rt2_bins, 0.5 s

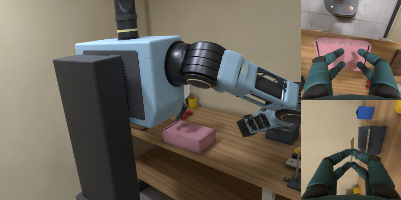R 632 -238 952, 98 -8 -18, -18 1 -98, 0, tips 18 -5 130, 19 6 130, -19 6 130, -19 -6 130. L 428 137 964, 2 0 -100, -6 100 0, 30, tips 18 23 131, 19 -23 131, -19 -23 131, -19 23 131. Base. Camera -438 -531 1410, 69 66 -31, 66 -74 -10

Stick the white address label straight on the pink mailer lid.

0 80 210 130 129 135 132 255 128 128 128 128 128 128 128 128 128 128 128 128 161 124 126 129 128 91 185 128 128 128 128 128 128 128 128 128 128 128 128 128 128 128
